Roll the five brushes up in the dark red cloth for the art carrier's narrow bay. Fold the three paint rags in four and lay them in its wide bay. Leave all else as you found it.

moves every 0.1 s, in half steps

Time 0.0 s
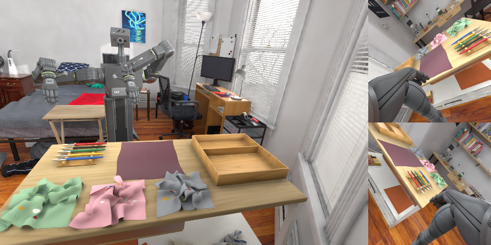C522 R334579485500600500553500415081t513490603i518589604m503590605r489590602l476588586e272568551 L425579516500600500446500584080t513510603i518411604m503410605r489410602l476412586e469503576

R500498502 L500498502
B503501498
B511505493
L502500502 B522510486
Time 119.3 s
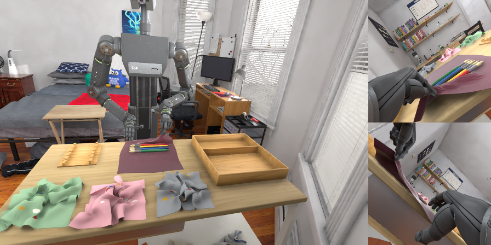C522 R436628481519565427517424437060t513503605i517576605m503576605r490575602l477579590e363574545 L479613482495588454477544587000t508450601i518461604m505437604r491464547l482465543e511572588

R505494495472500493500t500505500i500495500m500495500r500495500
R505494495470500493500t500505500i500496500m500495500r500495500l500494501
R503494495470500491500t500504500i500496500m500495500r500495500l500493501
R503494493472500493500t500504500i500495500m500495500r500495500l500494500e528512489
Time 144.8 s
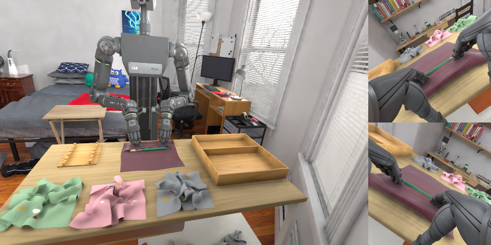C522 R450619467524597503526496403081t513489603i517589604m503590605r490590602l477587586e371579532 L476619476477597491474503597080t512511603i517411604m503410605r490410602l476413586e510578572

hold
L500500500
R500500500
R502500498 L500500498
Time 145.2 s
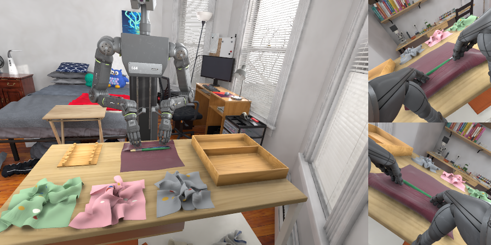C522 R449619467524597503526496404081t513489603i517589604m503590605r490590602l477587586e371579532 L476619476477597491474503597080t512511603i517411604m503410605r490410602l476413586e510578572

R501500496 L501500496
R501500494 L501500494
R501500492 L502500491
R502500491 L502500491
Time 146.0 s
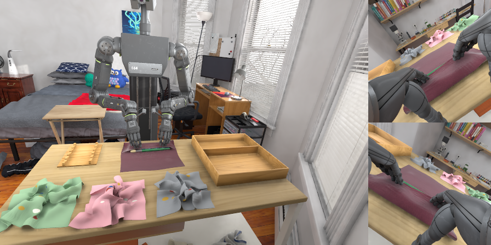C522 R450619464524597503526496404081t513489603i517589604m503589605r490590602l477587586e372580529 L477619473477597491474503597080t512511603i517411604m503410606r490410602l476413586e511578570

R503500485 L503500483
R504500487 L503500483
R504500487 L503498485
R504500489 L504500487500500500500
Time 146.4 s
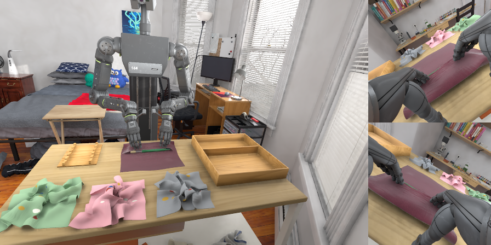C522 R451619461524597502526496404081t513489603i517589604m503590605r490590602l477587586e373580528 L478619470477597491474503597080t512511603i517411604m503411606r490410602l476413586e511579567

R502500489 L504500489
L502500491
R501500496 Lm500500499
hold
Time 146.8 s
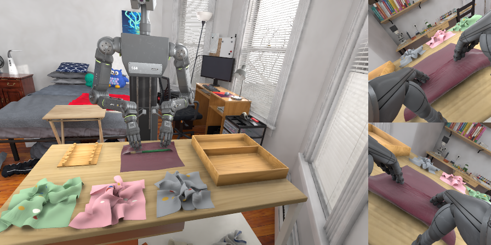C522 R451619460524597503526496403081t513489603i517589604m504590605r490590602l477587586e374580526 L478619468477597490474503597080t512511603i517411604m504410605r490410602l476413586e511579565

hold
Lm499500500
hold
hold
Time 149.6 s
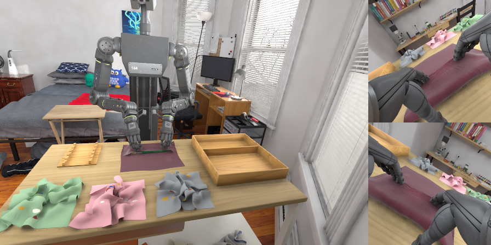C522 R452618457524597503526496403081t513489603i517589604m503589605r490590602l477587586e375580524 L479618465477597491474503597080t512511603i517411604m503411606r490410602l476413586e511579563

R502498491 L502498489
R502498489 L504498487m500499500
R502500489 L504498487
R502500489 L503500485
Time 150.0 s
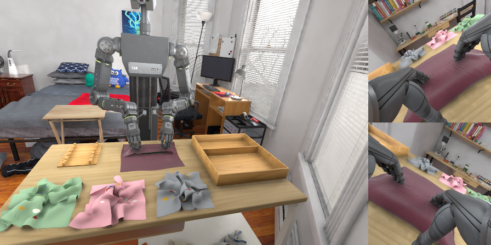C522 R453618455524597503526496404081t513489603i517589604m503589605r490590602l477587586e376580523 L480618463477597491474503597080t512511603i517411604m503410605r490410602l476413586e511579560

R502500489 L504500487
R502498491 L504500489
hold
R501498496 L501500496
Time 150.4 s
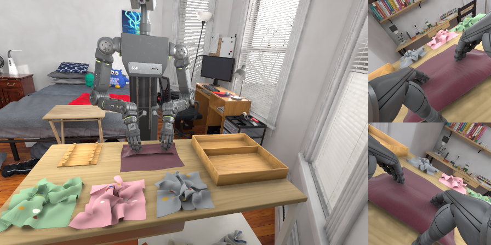C522 R453618453524597503526496403081t513489603i517589604m503590605r490590602l477587586e377580521 L480618461477597491474503597080t512511603i517411604m504410605r490410602l476413586e511580559

L500498498
hold
hold
hold
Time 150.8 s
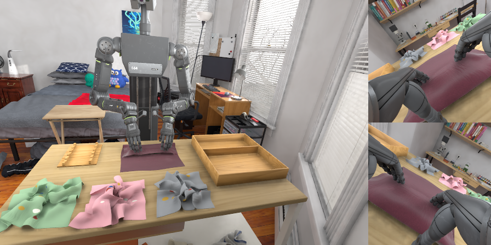C522 R453618453524597503526496403081t513489603i517589604m503590605r490590602l477587586e377580521 L480618461477597491474503597080t512511603i517411604m503410605r490410602l476413586e511580558

hold
hold
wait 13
R500500500 L500500500
R500500498 L502500498
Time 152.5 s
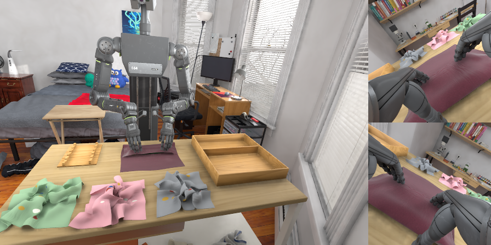C522 R453618453524597503526496403081t513489603i517589604m503589605r490590602l477587586e377580521 L480618460477597491474503597080t512511603i517411604m503410605r490410602l476413586e511580558

R501500496 L501500496
R501500494 L501500494
R503500493 L501500494
R502500491 L502500491
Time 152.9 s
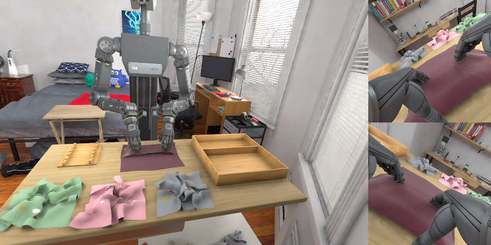C522 R453618452524597503526496403081t513489603i517589604m503589605r490590602l477587586e377580520 L481618459477597491474503597080t512511603i517411604m503410605r490410602l476413586e511580557

R502500491 L502500491
R502502491 L502500491
R502502491 L502502491
R502504491 L502504491
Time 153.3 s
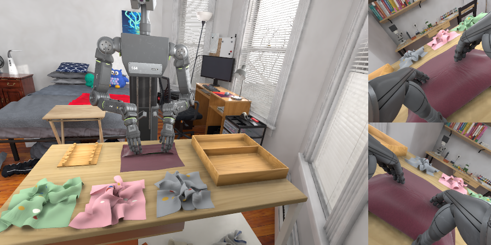C522 R454619450524597503526496403081t513489603i517589604m503589605r490590602l477587586e378580519 L481619458477597491474503597080t512511603i517411604m503410605r490410602l476413586e511580556

R501504492 L502506491
R501504494 L502504491
R501504494 L501504494
R501504496 L501504496
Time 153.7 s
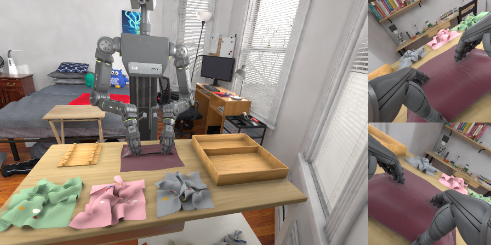C522 R454620449524597503526497403081t513489603i517589604m503589605r490590602l477587586e379580518 L482620456477597491474503597080t512511603i517411604m503410605r490410602l476413586e511580554

R501504496 L501506496
R502504498
R500504498 L500504498
hold
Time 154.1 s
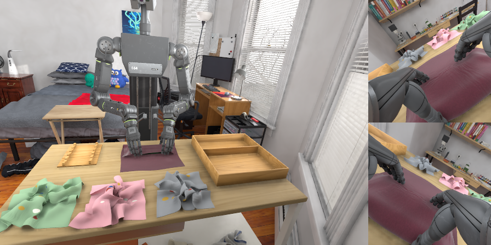C522 R455621448524597503526497403081t513489603i517589604m503589605r490590602l477587586e379580517 L482621455477597491474503597080t512511603i517411604m503410605r490410602l476413586e511580554

hold
L500500502
L500500502
hold
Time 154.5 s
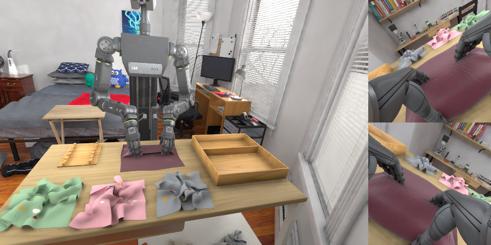C522 R454621448524597503526496403081t513489603i517589604m503589605r490590602l477587586e379580517 L482621455477597491474503597080t512511603i517411604m503410605r490410602l476413586e511580554

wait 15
R500498502498500498500 L498498502498500498500
R500496502493500497500 L498496502493500497500
R500494502489500496500 L498494502489500496500
R498492502485500497500 L498492502485500497500
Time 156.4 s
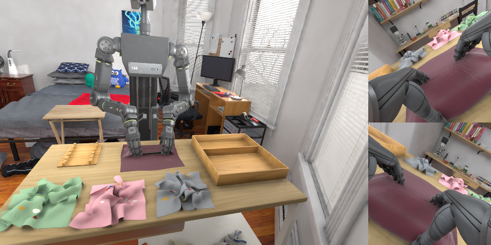C522 R455620448525597500526493404081t513489603i517589604m503589605r490590602l477587586e379580518 L482621455478597488474506596080t512511603i517411604m503410605r490410602l476413586e510580555

R498492502483500495500 L498490502483500495500
R499492504483500495500 L499490504481500495500
R498492502485500495500 L498490502483500495500
R498494502489500496500
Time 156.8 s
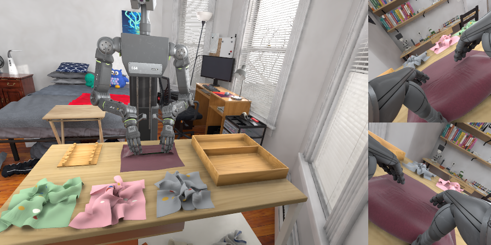C522 R454619448527596491526484405081t513489603i517589604m503589605r490590602l477587586e378580522 L482619455481596479475516595080t512511603i517411604m503410605r490410602l476413586e509580558

L498496502493500497500
hold
hold
hold
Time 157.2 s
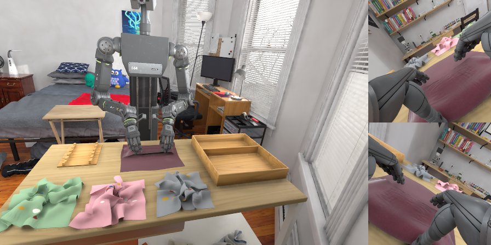C522 R454619448528595489525481405081t513489603i517589604m503589605r490590602l477587586e377580523 L482619455482595476475519595080t512511603i517411604m503410605r490410602l476413586e509580559

hold
Rt500509502i500493501m500497500r500496500l500497502 Lt500491502i500506502m500503500r500504500l500503502
R500500502498500500500t500511502i500491501m500491500r500490500l500493504 L500500502498500500500t500490502i500512502m500509500r500509500l500507504
Ri500492501m500488500r500488500l500496502 Lt500491501i500512501m500511500r500512500l500504502
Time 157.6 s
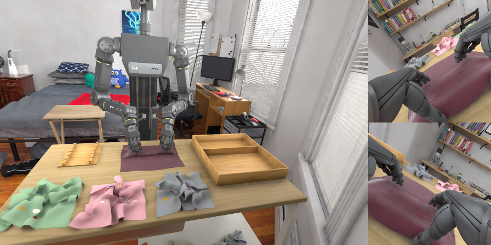C522 R455619448528595488525481405073t513497605i517581605m503584605r490583602l477582589e377580523 L482619455482595476475519595072t512503605i517420606m504416605r490417602l476418589e509580559

R500500502498500498500t500506500i500494500m500495500r500494500l500496502 Lt500495500i500503499m500505500r500505500l500504502
R498500502496500499500t500504500m500495500r500496500l500498501 L500500500498500498500t500496500i500501499m500505500r500504500l500502501
Rt500509501i500494501m500498500r500495500l500494502 L500500500496500499500t500496501m500501500r500505500l501505502
R498500500496500499500t500501500i500499500r500499500l500499500 Lt500485501i500508501m500505500r500506500l501506502
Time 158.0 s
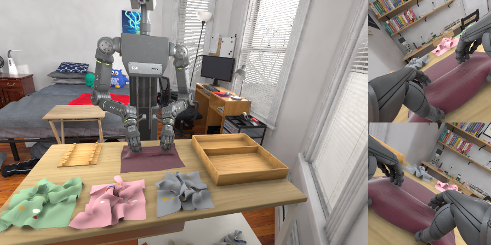C522 R454619448529595487525479406060t513504605i517575606m503577605r490576602l477577591e377580524 L482619455482595474475521594063t513498605i517423605m504422605r490424602l477422591e508580560

Ri500501500m500499500l500499500 Lt500498500i500502500m500501500r500502500l500502501
L498498502498500500500t500491500i500505501m500503500r500502500l500502501
R500498502498500500500l501499501 Lt500506499i500497500m500499500r500497500l500497499
hold
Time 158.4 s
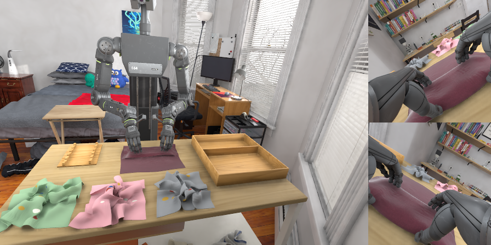C522 R454619448529595486525478406062t513502605i517577605m503577605r490577602l477578591e377581524 L482619455482595473475522594055t513493605i517426606m504424605r490425602l477423591e508580560

R500498502 Li500497499m500499500l500498499
Rl500501500 L500500500
hold
Lt500501500
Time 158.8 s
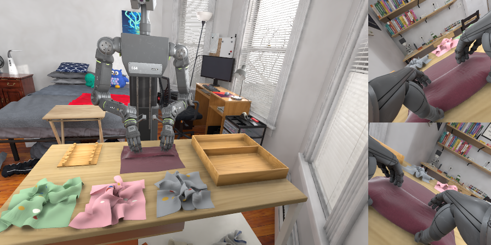C522 R455619448529595485525478406063t513502605i517577605m503577605r490577602l477578591e378581524 L482619455482595473475522594061t512497605i517424605m504423605r490423602l477422590e508580560

hold
Rt500494500i500506500m500506500r500506500l499505498 Lt500506500i500494500m500495500r500495500l500496498
R500500498t500491500i500507500m500509500r500508500l500507497 L500498500t500509500i500493501m500491500r500492500l500493497
R501500496502500500500i500507500r500507500l500507497 L501498496i500494501r500492500
R502500491 L502500491502500500500i500496500
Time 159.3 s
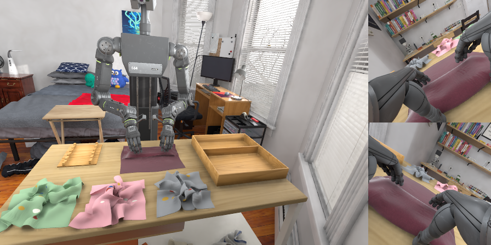C522 R455619447529595486525478406078t513493604i517584605m503585605r490585602l477584588e378581524 L482619455482595473475522594077t512506605i517416606m504415606r490416602l477416588e508580560

R502500491504500501500 L502500491504500501500
R502500491504500501500 L502500491
R501500494507500503500 L501500494506500501500
R501500496509500502500 L501500496509500502500
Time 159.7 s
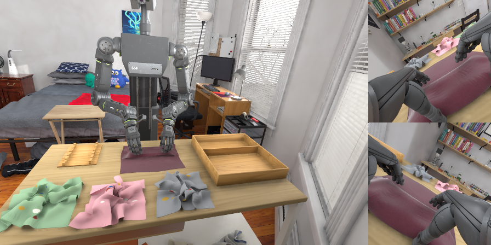C522 R455619446528595488525480405080t513493604i517585605m503586605r490586602l477585587e378581521 L482619453482595475475520595080t512507604i518414605m504414605r490414602l477415587e509580558

R500502498511500502500 L500502498511500502500
R500504500515500503500 L500504500515500503500
R500506500517500503500e501496473 L500506500517500503500
R500506500517500505500 L500506500517500505500
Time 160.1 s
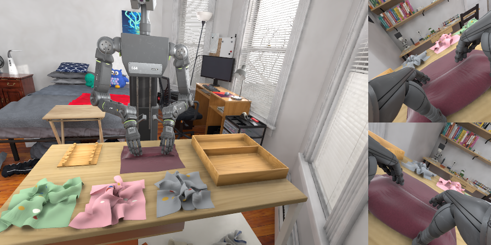C522 R455620445527596495526488404080t513493604i517585605m503586605r490586602l477585587e379580518 L482620453480596482475512596080t512507604i518414605m504414605r490414602l477415587e510580555

R500506500515500505500 L500506500515500503500
R500504500511500504500 L500502500511500504500e510498480
R500502500509500502500 L500502500509500502500
hold
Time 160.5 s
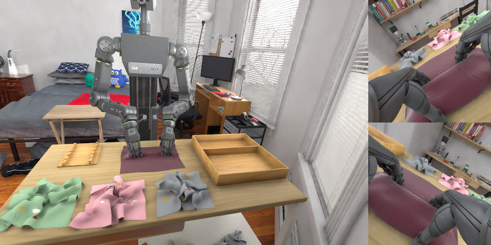C522 R455621445524597502526496403080t513493604i517585605m503586605r490586602l477585587e380580515 L482621453478597490474504597080t512507604i518414605m504414605r490414602l477415587e511580552

hold
hold
hold
R499498504t500506500i500496500m500495500r500494500l500496502 L499498504t500494500i500504500m500505500r500505500l500504502
R499498506t500512500i500490500m500489500r500489500l500491504 L499498506t500489500i500510500m500511500r500511500l500509504
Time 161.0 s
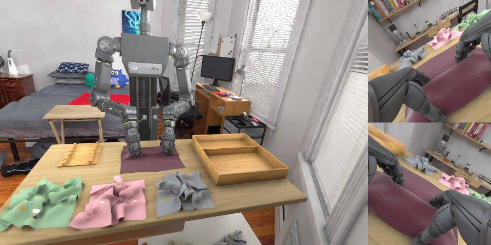C522 R455621445524597503526497403078t513494605i517584606m503585605r490584602l477584588e380580514 L482621453478597491474503597077t513505605i517416606m504415605r490415602l477416588e511580551

R498498509t500512500i500489500m500488500r500488500l500490504 L499498508t500489500i500511500m500511500r500512500l500509504
R498498509t499511500i500490500m500488500r500488500l500489502 L499500508t500490500i500510500m500512500r500512500l500510502
R498500509t499513500i500490500m500488500r500488500l500489501 L498500509t500488500i500511500m500512500r500512500l500510501
R498500509t499504500i500490500m500488500r500488500l500489500 L498500509t500496500i500511500m500512500r500512500l500512500
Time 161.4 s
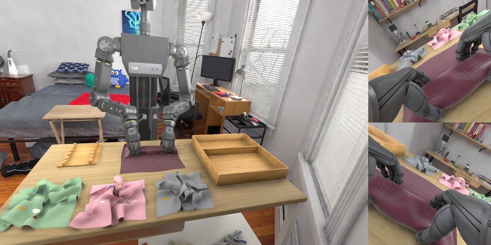C522 R455621446524597503526497403057t513502604i517571606m503572606r490572602l477570592e379580515 L482621454478597491474503597057t513498605i518428606m504427606r490428602l477429592e511580552

R498502509t500501500i500490500m500501500r499500500l500496500 L498500509t499500500i500510500m500503500r500505500l500510500
R498500509t500502500i500499500m500499500r500499500l500497500 L498498509t500499500i500501500m500501500l500504500
R498498509t501510499i500498499m500497499r500499500l500498500 L498498509t500492499i500502499m500502499r500501500l500501500
R498498509t501517499i500496499m500493499r500498500 L498498509t501485499i500504499m500505499
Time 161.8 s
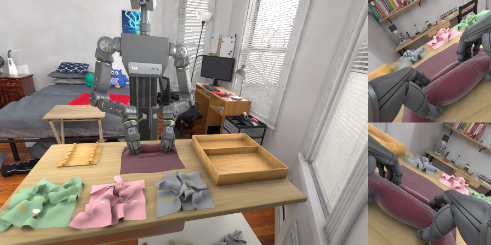C522 R454621447524597503526497403044t513509604i517565606m503566605r490567602l477564592e379580516 L482621455478597491474503597045t513492605i518435605m504434606r490434602l477437592e511580553

R498498509t501517498i500493499m500494499r500498500l500498500 L498500509t501483498i500507499m500506499l500501500
R499498508t501514498i500493499m500494499r500498500l500496500 L498498509t501485498i500508499m500506499r500502499l500504500
R499498508t500511498i500492499m500494500l500494500 L498498509t500488498i500509499m500507499r500502499l500506500
R499498508t500508498i500493499m500494500r500498500l500494500 L498498509
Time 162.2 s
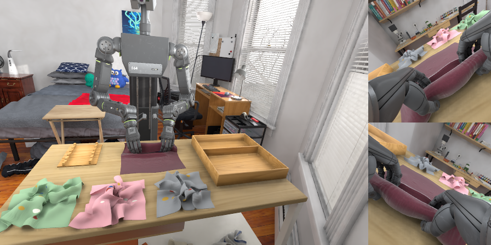C522 R454621449524597503526497403021t514525603i517558605m503559604r490564602l477560592e378580517 L482621456478597491474503597025t514479603i518442605m504440605r490437602l477441592e511580554

R498498509t500508499i500493499m500494500r500498500l500495500 L497500507t500491498i500508499m500506500l500505500
R498500509t500505499l500496500 L497500507i500507499m500504500l500505500
R498500509t500502500i500496500l500496500 L498500509t500497499i500505499
R498500509t500501500r500499500l500496500 L498500509t500498500l500504500
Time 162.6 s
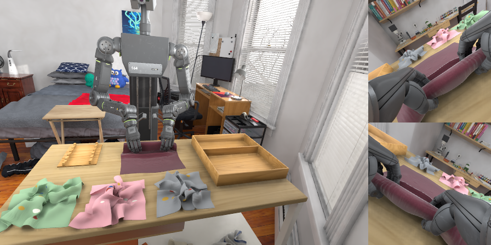C522 R454621450524597503526497403015t513526603i518555605m503554605r490562602l477554592e378580518 L481621457478597491474503597019t513477603i518445605m504445605r490438601l476446592e511580555

R498500509t500499500i500498500 L498500509t500499500i500502500m500502500r500499501
R498498509t500499500l500497500 L498500509t500500501m500501500
Rt500499500m500499500r500499500
R499498504 Lt500499500l501502500
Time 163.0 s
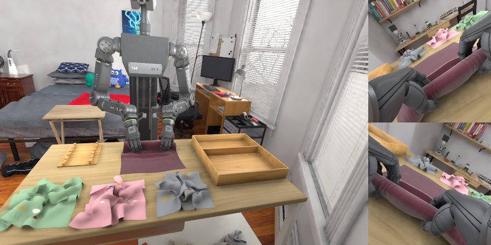C522 R454621451524597503526497403017t513523604i518554605m503553605r490562602l477551592e378580519 L481621458478597491475503597020t513479604i518446605m504446605r490437602l476448592e511580556

Rt500499500i500501500 Lm500501500l501503500
hold
Lt500499500
hold
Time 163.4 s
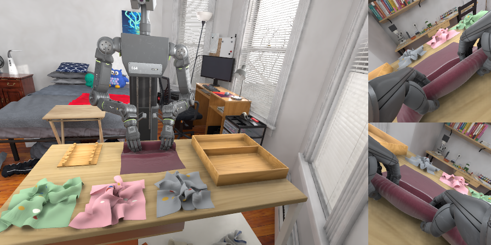C522 R454621451524597503526497403019t513522604i518554605m503553605r490561602l477551592e378580519 L481621458478597491475503597020t513480604i518447605m504447605r490437602l477449592e511580556

hold
hold
hold
hold
